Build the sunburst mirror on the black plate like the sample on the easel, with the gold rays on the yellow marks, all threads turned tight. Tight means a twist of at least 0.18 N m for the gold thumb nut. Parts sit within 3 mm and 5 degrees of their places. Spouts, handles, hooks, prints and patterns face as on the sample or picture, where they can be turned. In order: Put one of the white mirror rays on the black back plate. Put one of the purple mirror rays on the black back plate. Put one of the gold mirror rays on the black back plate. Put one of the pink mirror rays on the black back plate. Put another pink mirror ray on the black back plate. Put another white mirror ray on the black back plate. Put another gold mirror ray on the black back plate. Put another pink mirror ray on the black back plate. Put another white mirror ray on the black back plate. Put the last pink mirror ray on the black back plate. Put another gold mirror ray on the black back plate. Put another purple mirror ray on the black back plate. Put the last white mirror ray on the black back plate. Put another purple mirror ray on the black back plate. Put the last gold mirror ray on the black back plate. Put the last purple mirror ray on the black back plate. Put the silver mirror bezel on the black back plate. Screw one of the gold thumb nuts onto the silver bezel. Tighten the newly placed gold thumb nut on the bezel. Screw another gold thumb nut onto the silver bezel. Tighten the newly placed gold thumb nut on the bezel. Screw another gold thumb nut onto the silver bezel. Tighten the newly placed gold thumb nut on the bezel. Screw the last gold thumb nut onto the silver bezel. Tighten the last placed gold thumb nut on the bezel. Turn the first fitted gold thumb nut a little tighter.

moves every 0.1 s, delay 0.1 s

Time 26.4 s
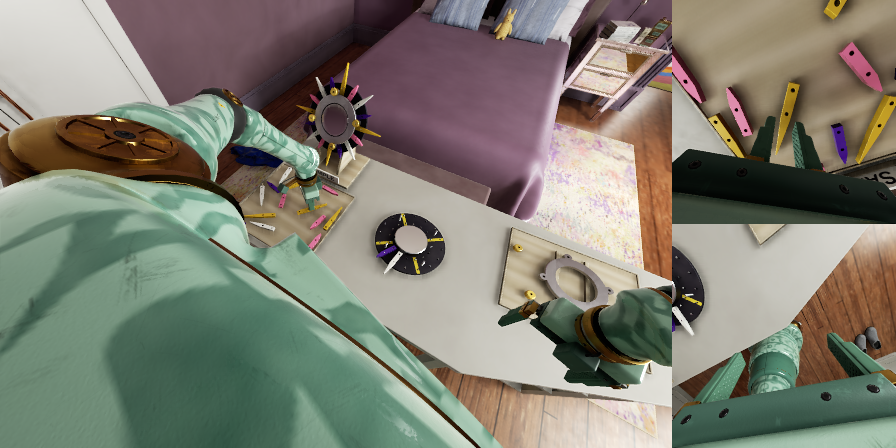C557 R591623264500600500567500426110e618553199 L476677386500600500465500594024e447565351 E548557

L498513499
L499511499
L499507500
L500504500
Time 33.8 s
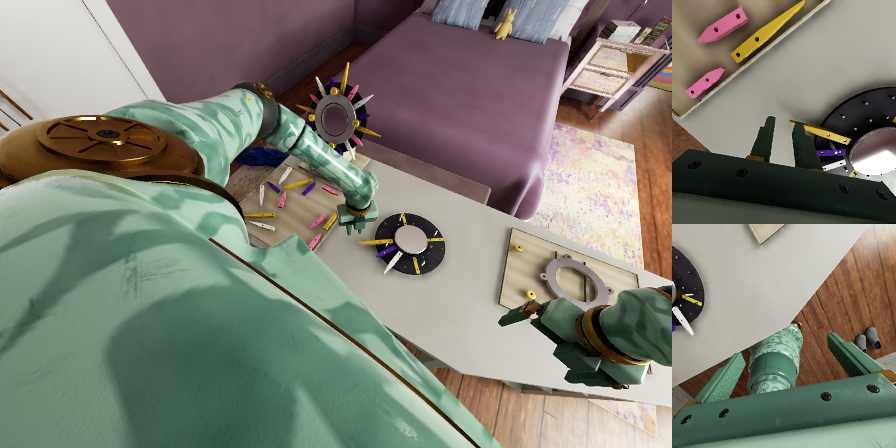C557 R591622264500600500567500426110e618553199 L513667352500600500594500534024e459563353 E548557

L480500502500457500500
L480500501500457500500
L480500501500457500500e485496500
L480499502500457500500
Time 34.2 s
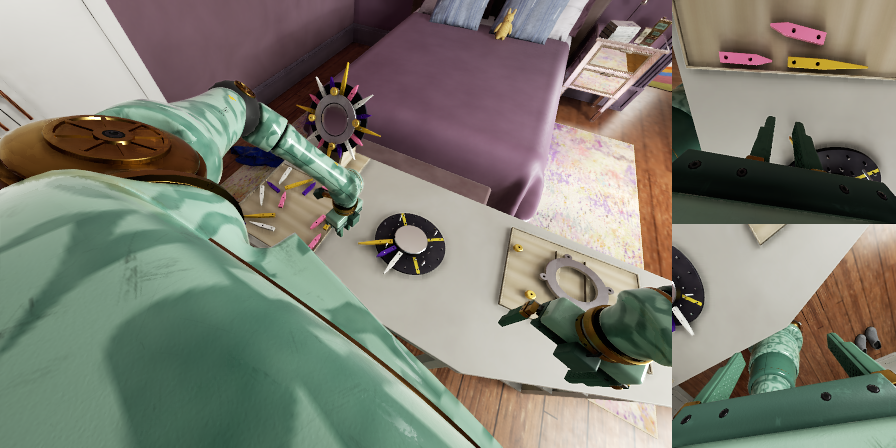C557 R591622264500600500567500426110e618553199 L504667353500600500554500584024e451562353 E548557

L480499502500457500500
L479500502501457501500
L480501501500458501500
L480504501500458500500
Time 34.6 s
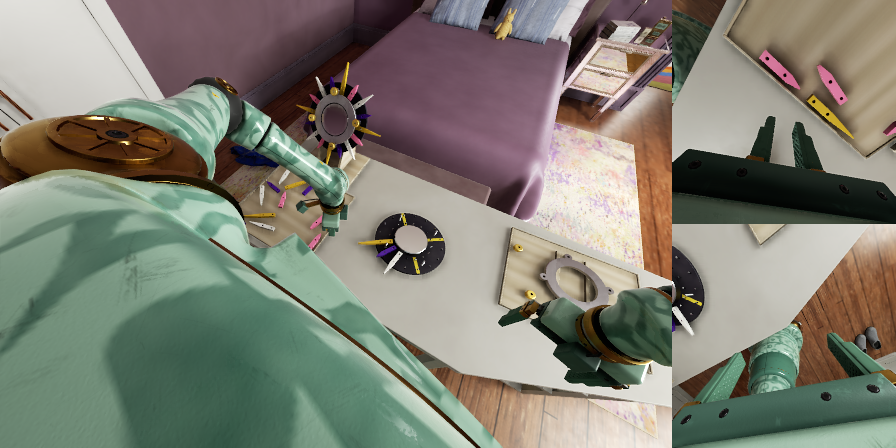C557 R591622264500600500567500426110e618553199 L495667354500600500492500600024e444561352 E548557

L480507502501457500500
L483509502501457500500
L486510501500460500500e496501498
L491508500500469500500
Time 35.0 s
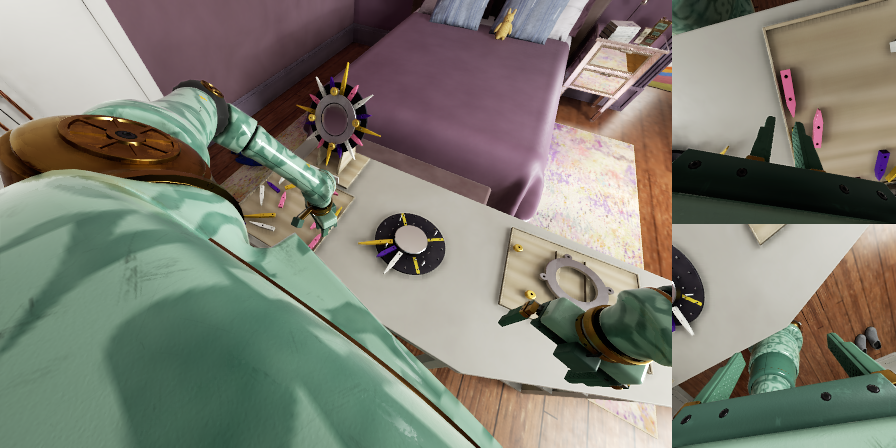C557 R591622264500600500567500426110e618553199 L487671355499600500433499575024e440562350 E548557

L495504500500479500500
L497502500500490500500
hold
L500500500500500500500
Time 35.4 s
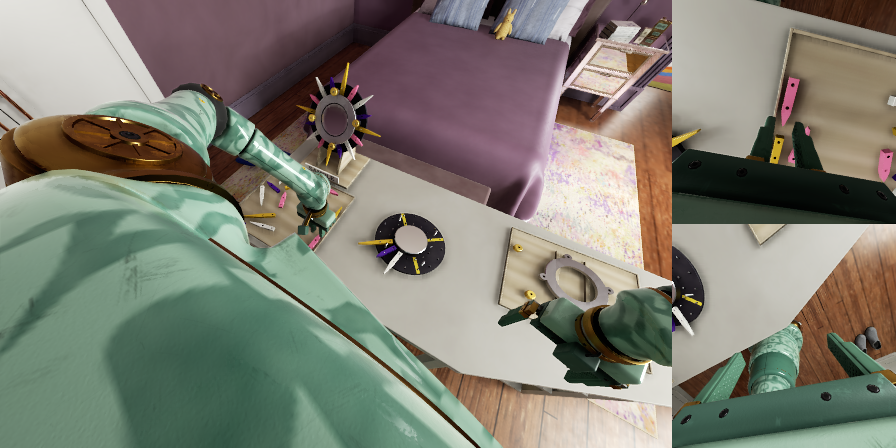C557 R591623264500600500567500426110e618553199 L485673355499600500416500554024e439562350 E548557

hold
L500500499
L498502498
L497506497
L497511496
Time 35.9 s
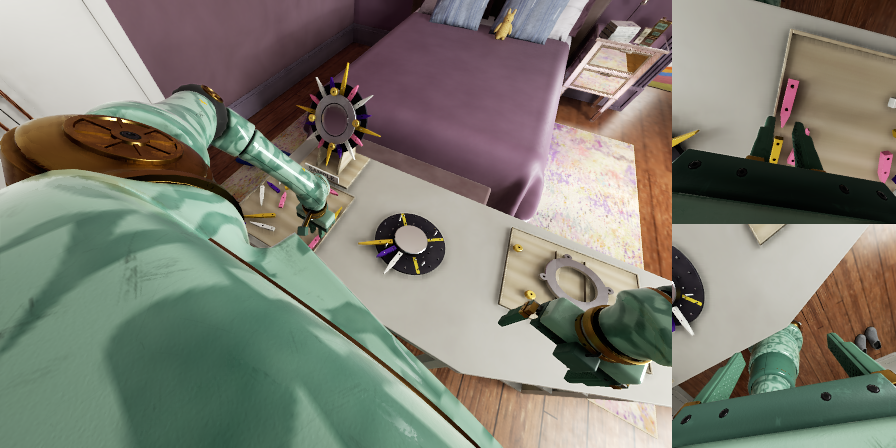C557 R591623265500600500567500426110e618553199 L484674354499600500416500555024e439563350 E548557

L497513496501500499500
L497513498
L499511498
L500508499
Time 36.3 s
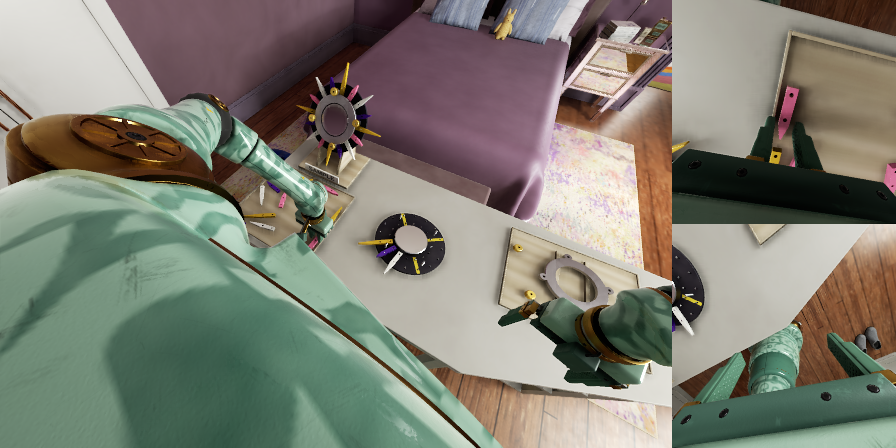C557 R591623264500600500567500426110e618553199 L484680353500600501416500555024e441566349 E548557

L500504500
L500502500
hold
hold
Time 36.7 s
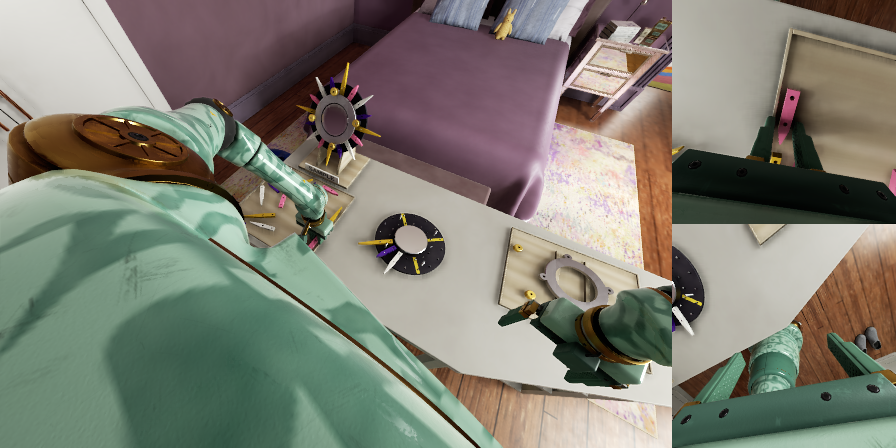C557 R591623265500600500567500426110e618553199 L484681353500600501416500555024e442567349 E548557

L500499500500500500476
hold
hold
L500500500
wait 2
L500494500
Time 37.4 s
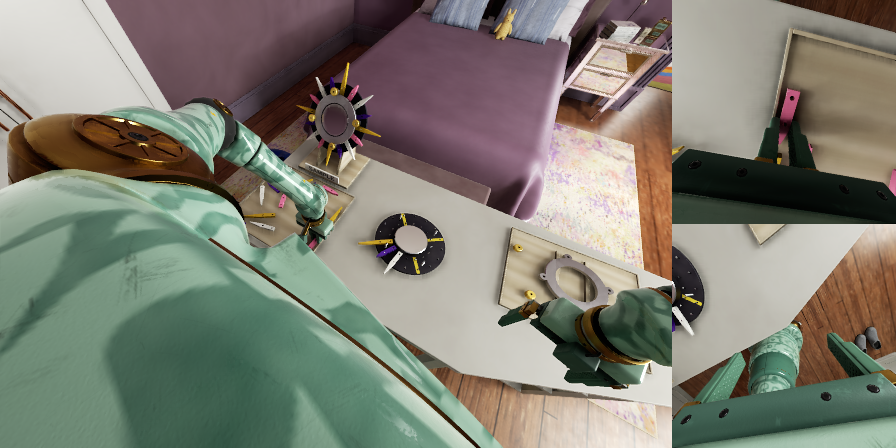C557 R591623264500600500567500426110e618553199 L484681353500600501416500555013e442567349 E548557

L500486499500501500500
L504476498500506500500
L509470497499514500500
L518474494499526500500
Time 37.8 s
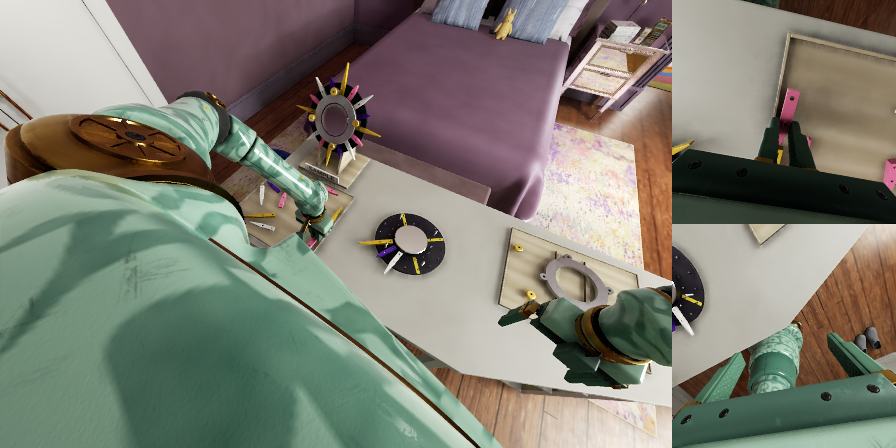C557 R591623264500600500567500426110e618553199 L485673353500600501420500560013e438562350 E548557

L526483490500536500500
L533491487500540501500
L537497485500541501500e532505505
L539500484500541500500
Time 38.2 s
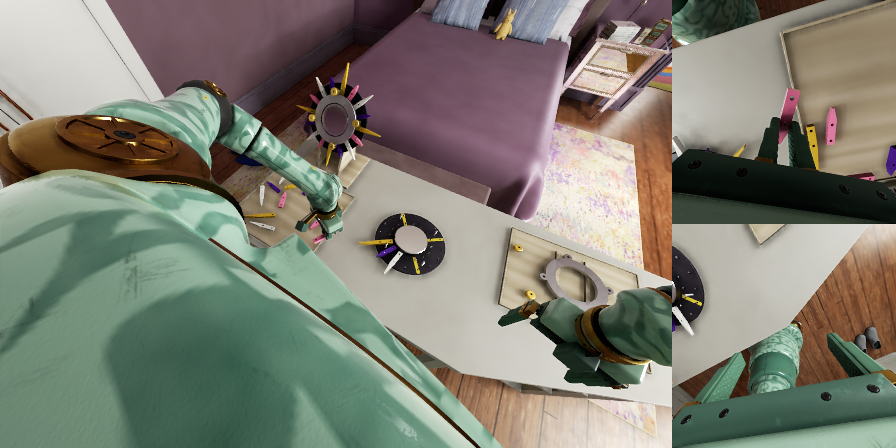C557 R591623264500600500567500426110e618553199 L497667348500600500463500593013e447562352 E548557

L539500484500540499500
L538500484500540500500
L538499485500541500500
L539499485500541500500
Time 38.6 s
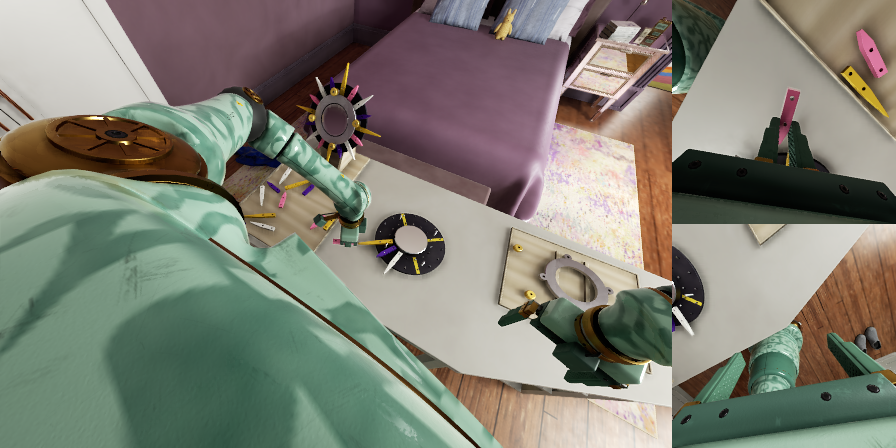C557 R591623265500600500567500426110e618553199 L514667341500600500524500597013e462566352 E548557

L539499485500541500500
L538500484500541500500e538503493
L538500484500541499500
L539499485500541499500
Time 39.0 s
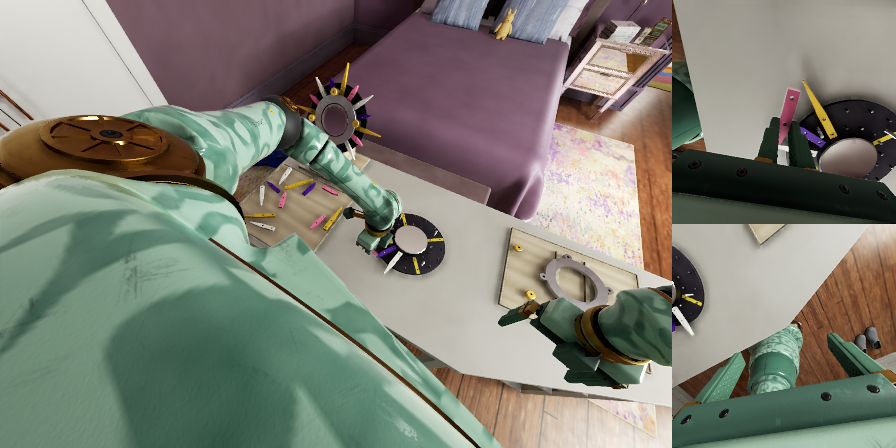C557 R591623264500600500567500426110e618553199 L531667335500600501576500565013e479568349 E548557

L538500485499541500500
L536502486500541500500
L533504486500540499500
L526506489500537499500
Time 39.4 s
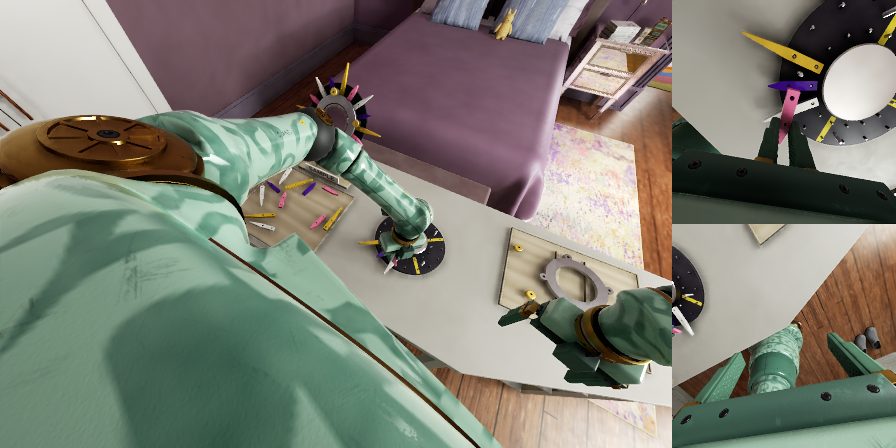C557 R591623265500600500567500426110e618553199 L548668329500600500600500508013e492571342 E548557

L519507492500532500500
L511505496500521500500
L504503498500510499500
hold
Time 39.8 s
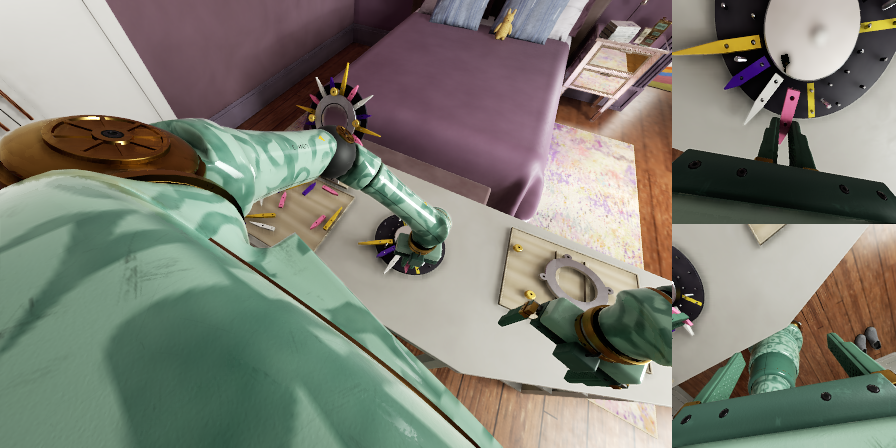C557 R591623265500600500567500426110e618553199 L555671326500600500595500469013e497574337 E548557

hold
hold
hold
L500503500
L500507501500499501500
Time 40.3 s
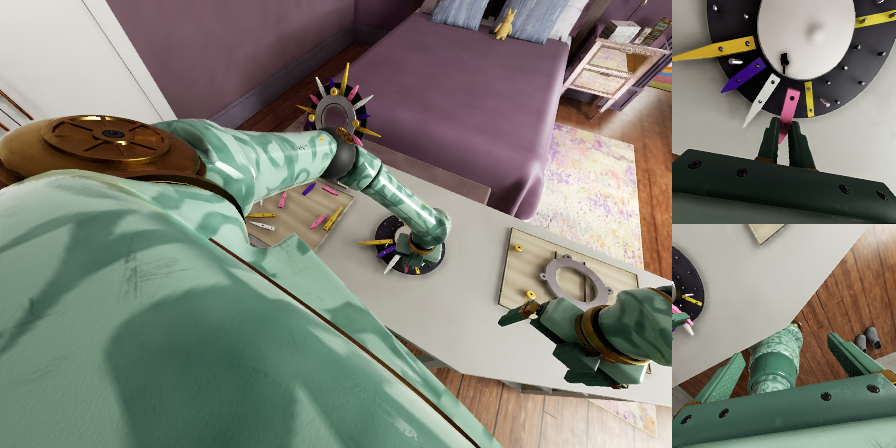C557 R591623265500600500567500426110e618553199 L555671326500600500595500467013e497574337 E548557

L500510501
L500511501500499500500
L499512500
L499511500
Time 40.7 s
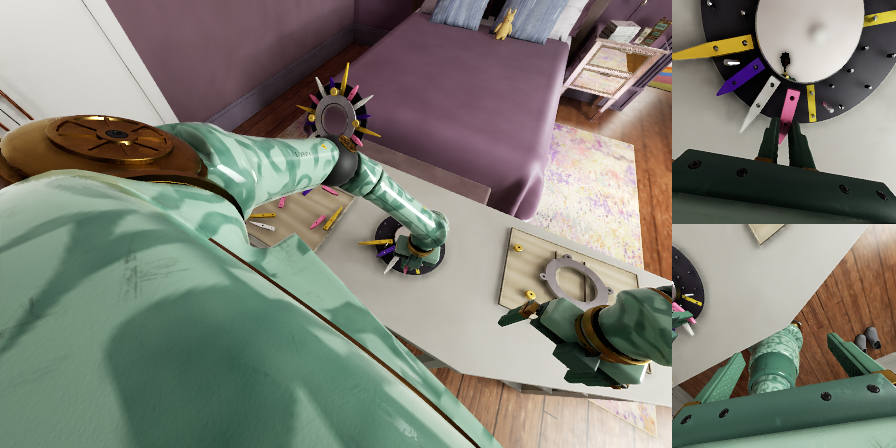C557 R591623265500600500567500426110e618553199 L555676326500600500595500469013e498577334 E548557

L500509500
L500507500
L500505500
L500503500
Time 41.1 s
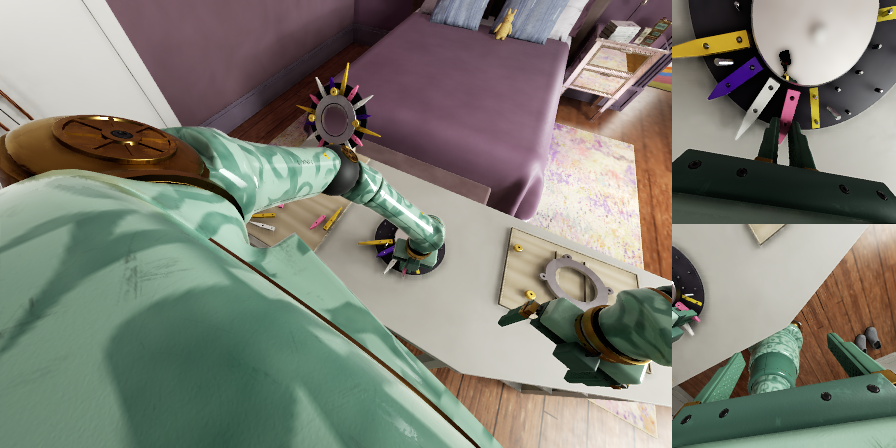C557 R591623265500600500567500426110e618553199 L555680326500600500595500469013e499580332 E548557

hold
L499501499
hold
hold
L499501500500500500511
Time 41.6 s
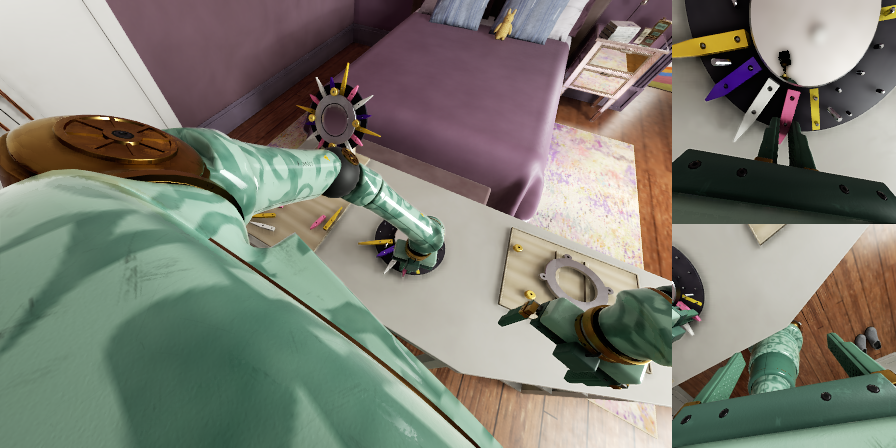C557 R591623265500600500567500426110e618553199 L555680326500600500595500469013e499580331 E548557

hold
hold
hold
L500496499
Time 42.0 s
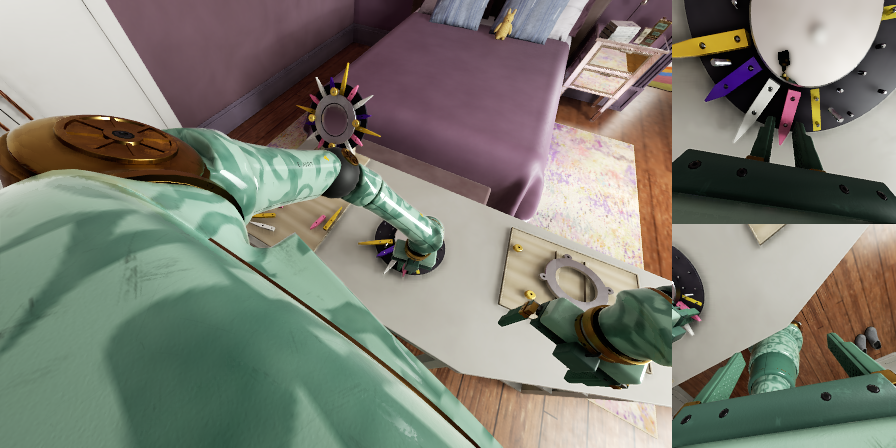C557 R591623264500600500567500426110e618553199 L555680326500600500595500469024e499580331 E548557

L500490499e501491507
L498482501
L496473503500501500500
L488473508500503500500
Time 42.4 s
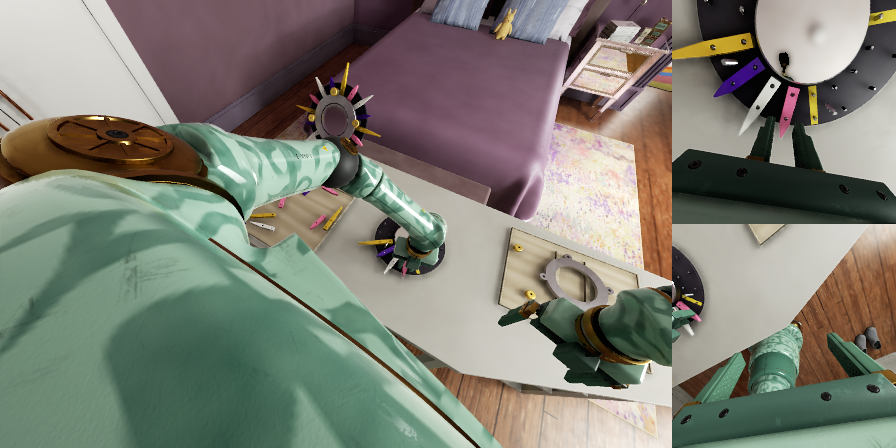C557 R591623265500600500567500426110e618553199 L554673327500600500595500468024e497574337 E548557

L477480513500505500500
L465488519500506501500
L456495525499507501500
L451499528499507500500
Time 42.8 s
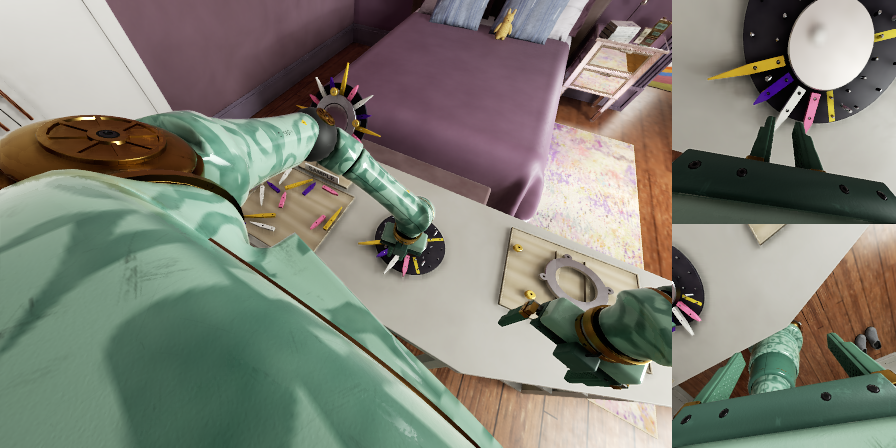C557 R591623265500600500567500426110e618553199 L540667335500600500592500460024e484568347 E548557

L449500528500507500500e457489517
L448500528500507500500e458488513
L449499528500507500500
L449500529500507501500
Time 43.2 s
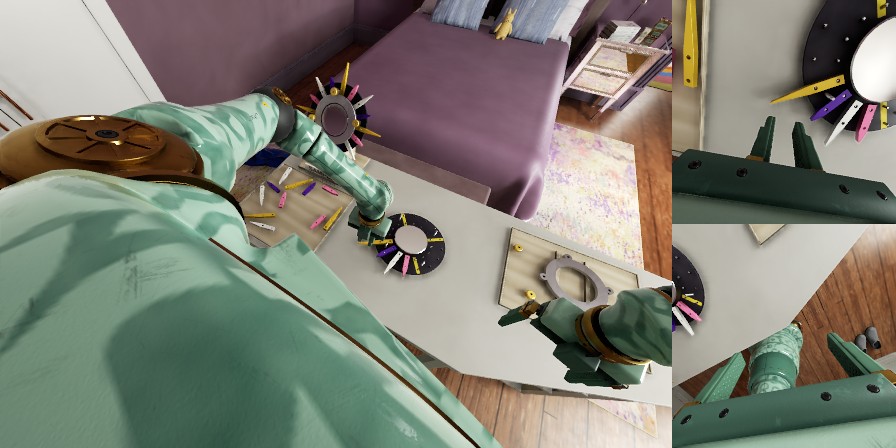C557 R591623265500600500567500426110e618553199 L518667347500600500587500450024e464563353 E548557

L449500529500507501500
L449500528500507500500
L449499527500507500500
L453499526500507500500
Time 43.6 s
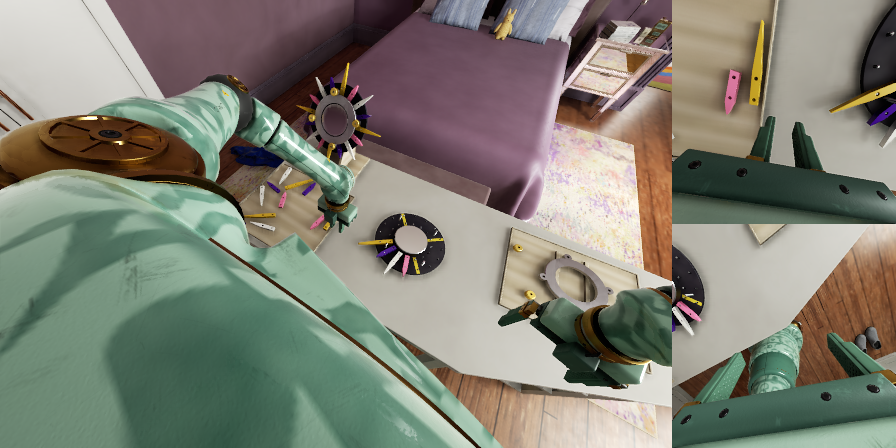C557 R591623265500600500567500426110e618553199 L495667359500600500581500441024e447559353 E548557

L460500522500507500500
L470500517500506501500
L481499511500504501500
L490499505500502500500
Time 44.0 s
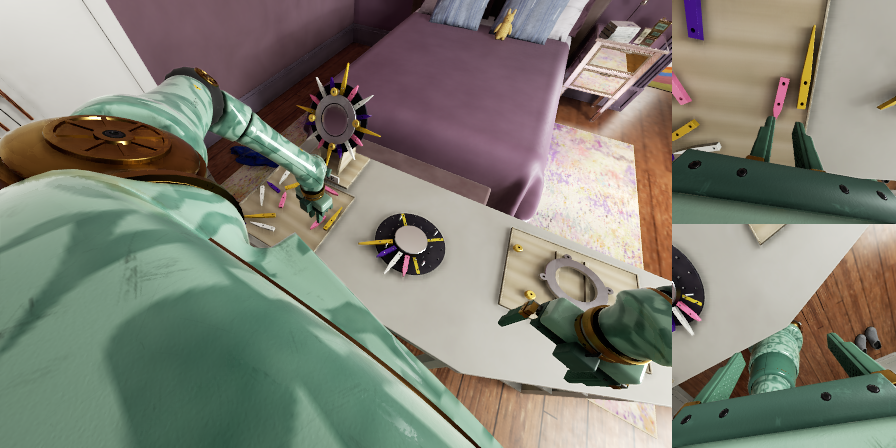C557 R591623264500600500567500426110e618553199 L482667367500600500575500434024e438557352 E548557

L496500502
hold
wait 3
L500499500
Re501502500 Le500499502
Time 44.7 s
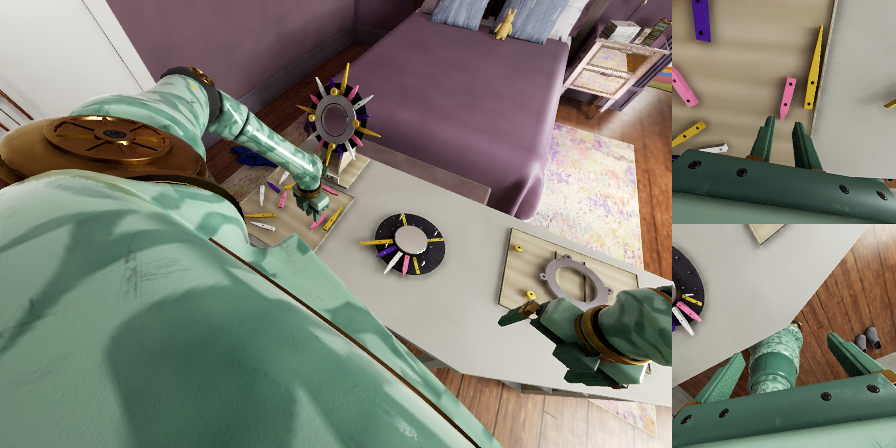C557 R591623265500600500567500426110e618553199 L481667367500600500575500434024e438556352 E548557

R500499500
Re502503500 Le496502501
Re502504500 Le494503500
Re503506500 Le494505500
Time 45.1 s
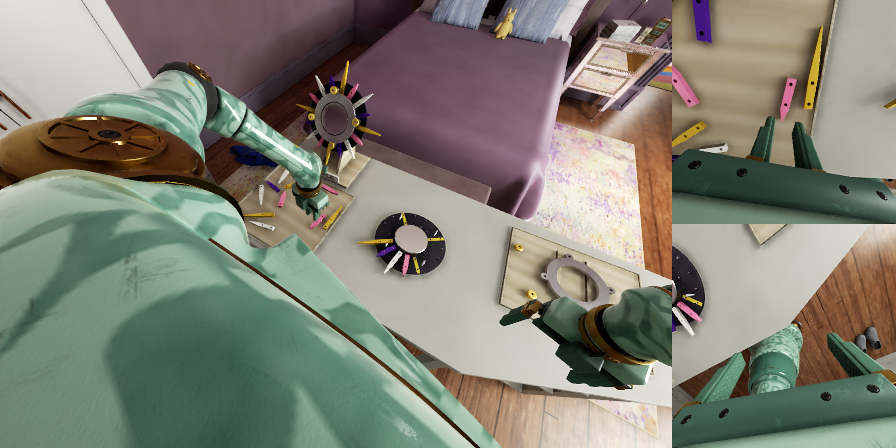C557 R591620264500600500567500426110e618552199 L480664367500600500575500434024e436555352 E548557

Re503505500 L500498500e493504500
Re503506500 Le493505500
Re504507500 Le493506500
R500499499e504508500 Le492508500
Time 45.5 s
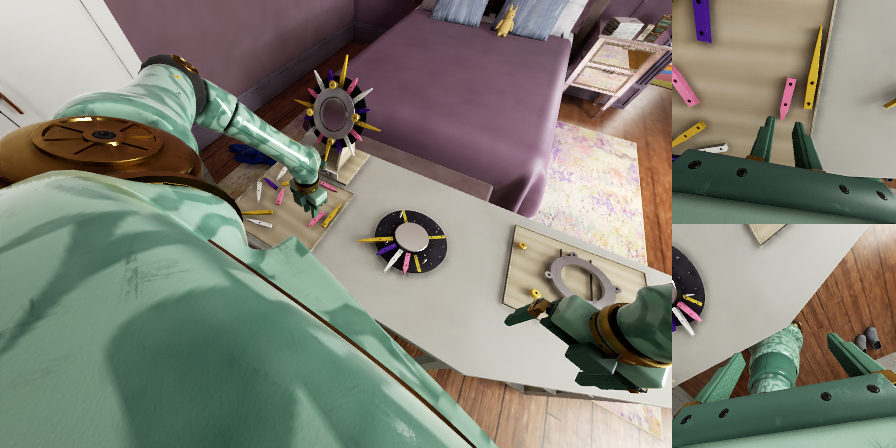C557 R590615263500600500567500425110e619549198 L479659366500600500575500434024e432552351 E548557

Re504508501 Le491509499
Re504508501 Le491509499
Re505509502 Le491510499
Re505510502 Le490511498
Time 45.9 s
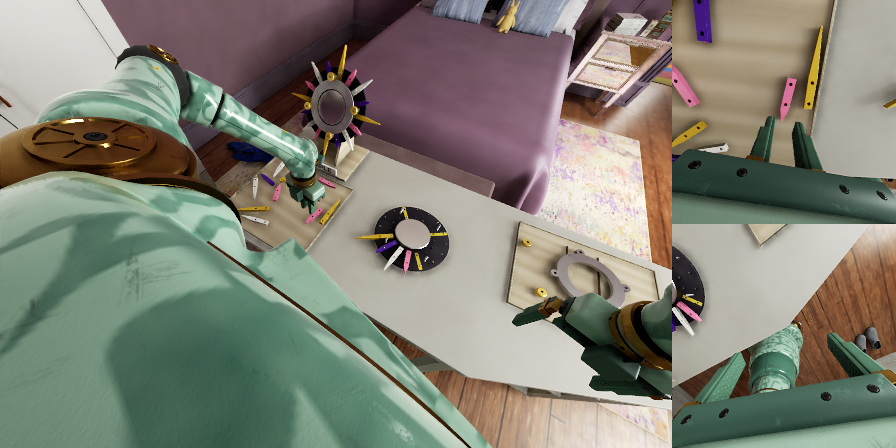C557 R588607262500600500567500426110e619546197 L478651365500600500575500434024e427548349 E548557

Re505510502 Le490512498
Re505510502 L500499500e490513497
Re505511503 Le490513497
Re505511503 Le491514497
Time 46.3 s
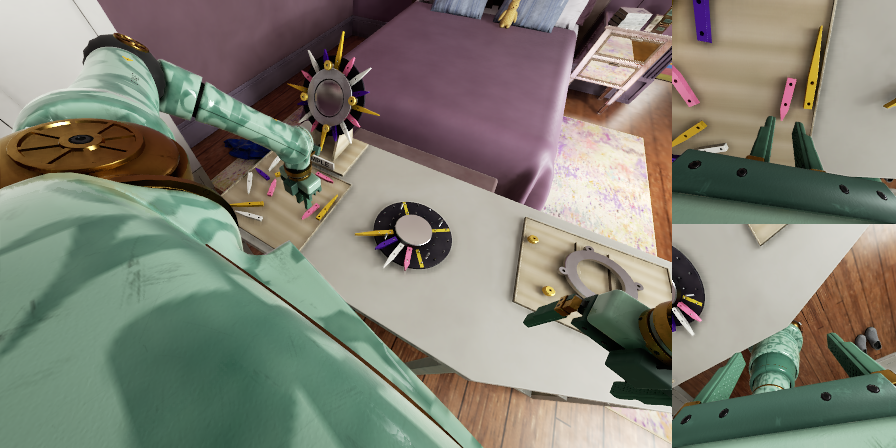C557 R586598260500600500567500426110e619541195 L476642363500600500575500434024e420544346 E548557

Re505511503 Le491515496
Re505510503 Le491515496
Re505510504 Le492515496
Re505511504 Le492516496
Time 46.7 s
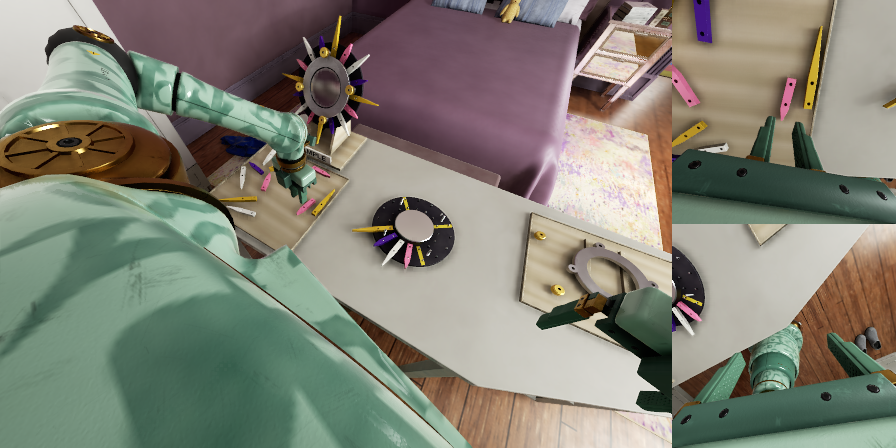C557 R583588257500600500567500426110e619536194 L473632360500600500575500434024e413541342 E548557

Re505511504 Le493516496
Re505510504 Le494516496
Re505510504 Le494516496
R500500500e505511505 Le494517496
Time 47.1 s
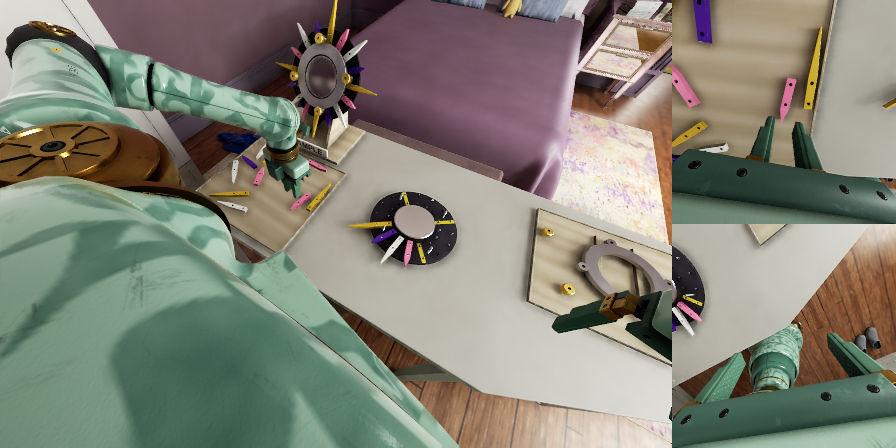C557 R580579255500600500567500426110e618531193 L470623358500600500575500434024e407539337 E548557

Re505512505 Le494518495
R500500500e505511505 Le495518496
Re505511506 Le496518496
Re505511506 Le496518496
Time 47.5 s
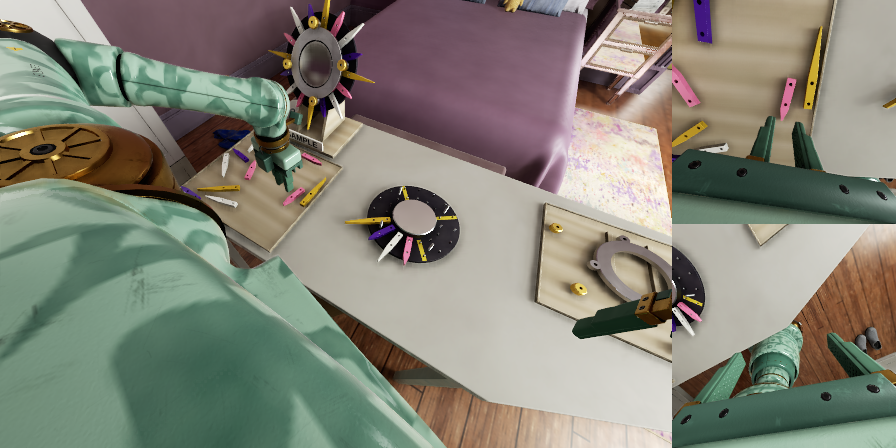C557 R577569252500600500567500426110e617526192 L467613355500600500575500434024e402537332 E548557

R500500500e505511506 Le497518496
Re504509506 L500500500e498516497
Re503508505 Le499514497
R500500500e503507504 Le499511498
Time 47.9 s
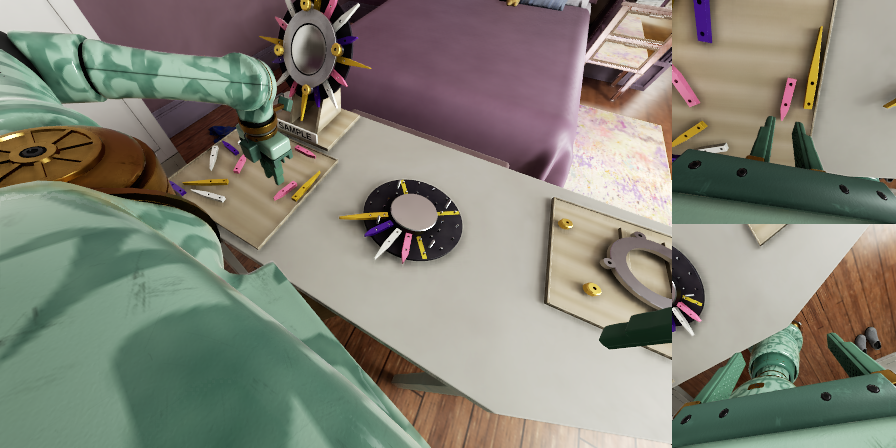C557 R573559248500600500567500426110e615521191 L463604351500600500575500434024e397535326 E548557

Re502506504 Le500510499
R500501500e502505504 Le500509499
Re502505503 L500501500
Re502505503 Le500507499
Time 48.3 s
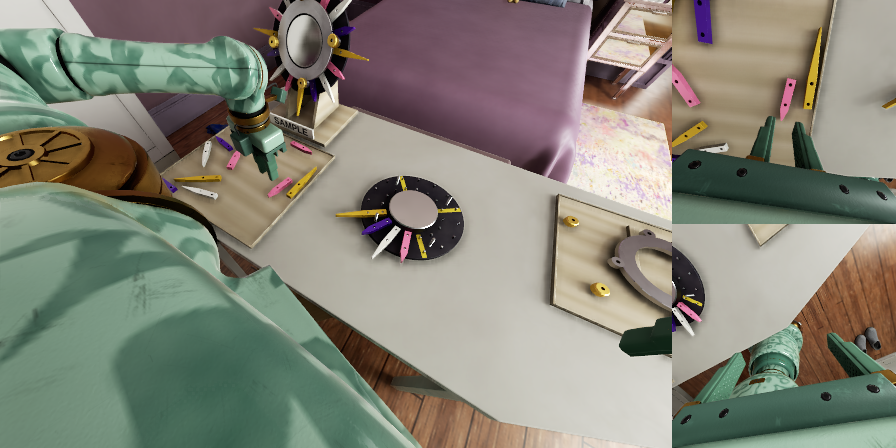C557 R572555247500600500567500426110e614518191 L461599350500600500575500434024e395533324 E548557

hold
R500501499
hold
hold
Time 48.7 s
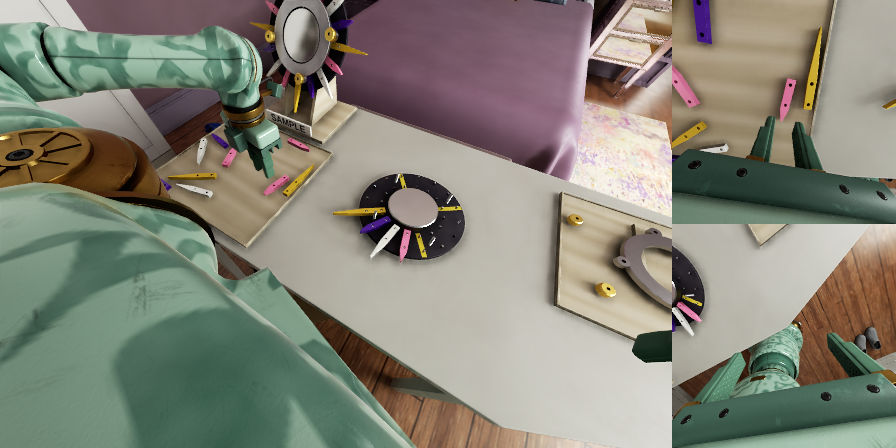C557 R571553246500600500567500426110e613517190 L461597349500600500575500434024e394533323 E548557

hold
L500503500
R500500500 L499507500500501500500
L499512499
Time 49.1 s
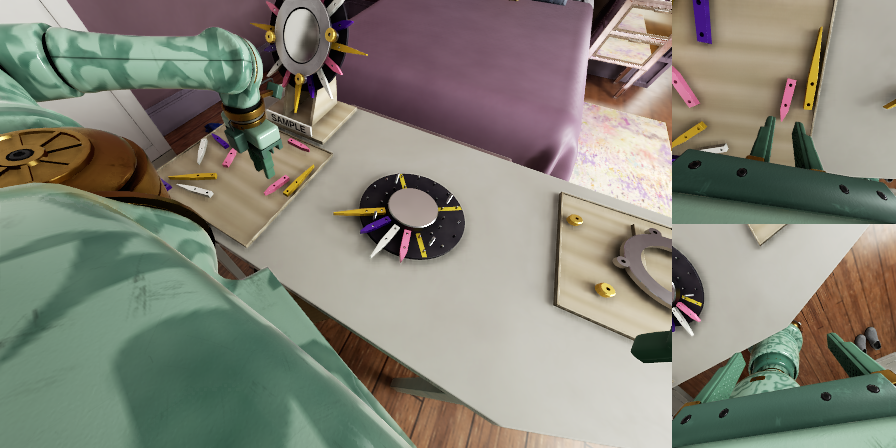C557 R571553246500600500567500426110e613517191 L461598349500600500575500434024e394533323 E548557

L500514500e502505502
L500512500
L500508500
L499504499
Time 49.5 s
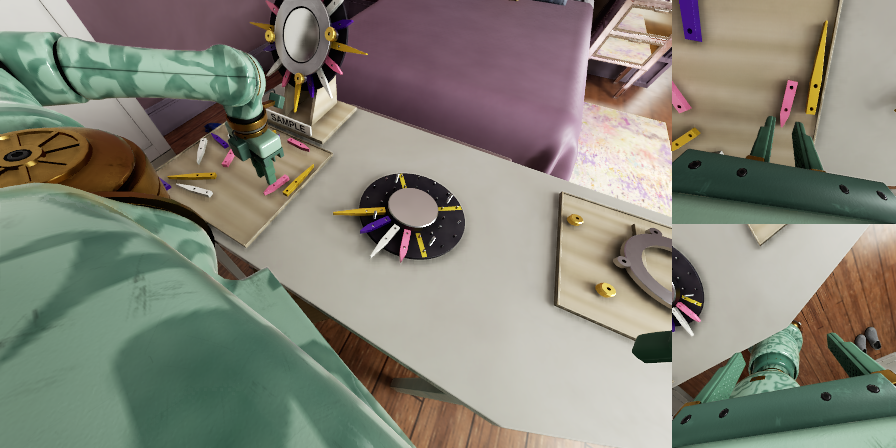C557 R571552246500600500567500426110e613517190 L460603349500600500575500433024e394533324 E548557

hold
hold
hold
L501503501
L502507501500499500500
